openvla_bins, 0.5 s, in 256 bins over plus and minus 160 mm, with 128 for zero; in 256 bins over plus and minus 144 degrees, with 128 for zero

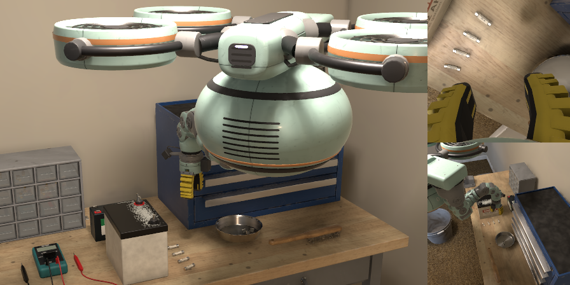R -64 143 1769, 1 95 30, 34 -29 89, 48. Camera 1754, 0 -95 -30

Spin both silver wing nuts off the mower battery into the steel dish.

40 119 110 128 151 136 137
